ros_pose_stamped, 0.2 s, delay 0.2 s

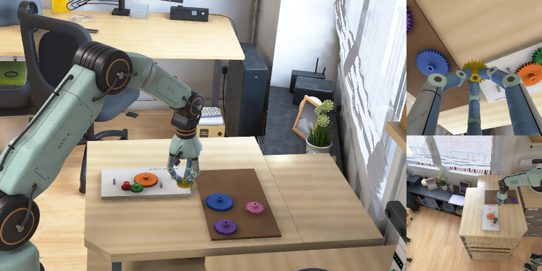R 569 -167 87, 4 -2 -100, 40 92 0, 12, tips 0 -13 147, 13 8 147, -12 7 146. Base. Camera -734 -706 1042, 81 31 -50, 38 -92 6
pose: {position: {x: 0.5690, y: -0.1670, z: 0.0870}, orientation: {x: 0.206, y: 0.978, z: -0.006, w: 0.022}}
gripper: {position: 0.0124}
thumb: {thumb_x: 0.0000, thumb_y: -0.0132, thumb_z: 0.1466}
index: {index_x: 0.0134, index_y: 0.0080, index_z: 0.1466}
middle: {middle_x: -0.0119, middle_y: 0.0070, middle_z: 0.1457}
base: {forward: 0.0000, left: 0.0000, turn_left: 0.000}

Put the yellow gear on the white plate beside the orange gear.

pose: {position: {x: 0.5787, y: -0.0945, z: 0.0775}, orientation: {x: 0.162, y: 0.987, z: -0.004, w: 0.021}}
gripper: {position: 0.0000}
thumb: {thumb_x: 0.0000, thumb_y: -0.0066, thumb_z: 0.1439}
index: {index_x: 0.0045, index_y: 0.0022, index_z: 0.1417}
middle: {middle_x: -0.0058, middle_y: 0.0039, middle_z: 0.1425}
base: {forward: 0.0000, left: 0.0002, turn_left: 0.000}
